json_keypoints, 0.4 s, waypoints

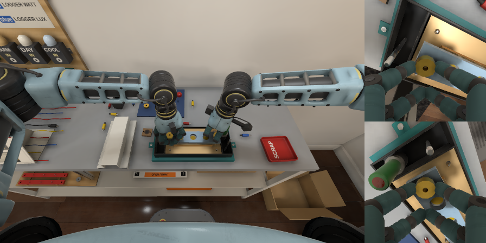R 408 -113 888, 5 9 -99, -87 49 0, 19, tips 18 -18 130, 19 18 131, -19 6 127, -19 -6 127. L 382 39 887, -10 -4 -99, 41 -91 0, 19, tips 18 18 130, 19 -18 131, -19 -6 127, -19 6 127. Base. Head 0 55. Camera 126 -1 1364, 57 0 -82, 0 -100 0
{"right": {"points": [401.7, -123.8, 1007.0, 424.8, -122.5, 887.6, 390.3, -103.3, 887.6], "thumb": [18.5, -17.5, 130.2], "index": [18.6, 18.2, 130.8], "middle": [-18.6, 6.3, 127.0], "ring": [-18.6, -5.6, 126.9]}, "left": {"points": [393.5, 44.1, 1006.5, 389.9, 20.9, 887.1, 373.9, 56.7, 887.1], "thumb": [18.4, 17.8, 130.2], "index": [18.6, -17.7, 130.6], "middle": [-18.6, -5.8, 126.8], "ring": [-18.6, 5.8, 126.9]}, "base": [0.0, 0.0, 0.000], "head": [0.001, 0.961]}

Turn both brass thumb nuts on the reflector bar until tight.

{"right": {"points": [401.5, -123.9, 1008.5, 425.5, -119.1, 889.1, 385.1, -105.0, 889.2], "thumb": [18.4, -19.9, 130.4], "index": [18.6, 20.4, 130.8], "middle": [-18.6, 8.6, 127.1], "ring": [-18.6, -8.3, 127.1]}, "left": {"points": [394.7, 43.3, 1008.2, 395.9, 18.8, 888.9, 372.2, 53.5, 888.9], "thumb": [18.4, 20.1, 130.6], "index": [18.6, -20.1, 130.8], "middle": [-18.6, -8.4, 127.2], "ring": [-18.6, 8.2, 127.2]}}
